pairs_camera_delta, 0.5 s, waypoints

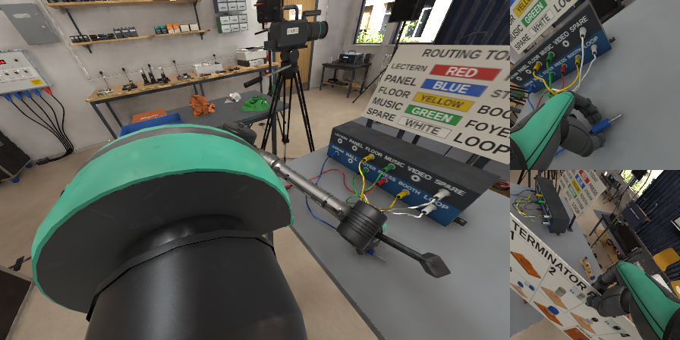R 630 165 -123, 3 79 62, 41 -57 71, 0, tips 16 40 125, 22 52 126, 6 51 123, -13 48 121, -27 49 108. L 289 199 451, 12 78 61, -72 49 -49, 23, tips 15 -28 124, 23 -66 126, 6 -66 125, -10 -40 66, -22 -39 59. Base. Head 69 37. Camera 478, -9 -77 -63

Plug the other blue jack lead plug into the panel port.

R: position x=-1 y=-2 z=-1 rotation rx=+0.1 ry=+0.1 rz=-0.1 thumb thumb_x=+0 thumb_y=+33 thumb_z=-17 index index_x=-3 index_y=-25 index_z=-13 middle middle_x=-1 middle_y=-8 middle_z=-5 ring ring_x=+1 ring_y=-4 ring_z=-2 | L: position x=+0 y=+1 z=-2 rotation rx=-0.1 ry=-0.1 rz=+0.2 grip=-23 thumb thumb_x=+0 thumb_y=-8 thumb_z=+1 index index_x=+0 index_y=+12 index_z=+0 middle middle_x=+0 middle_y=+10 middle_z=+1 ring ring_x=+0 ring_y=+0 ring_z=+0 little little_x=+1 little_y=+0 little_z=+0 | head pan=-0.1 tilt=+0.0
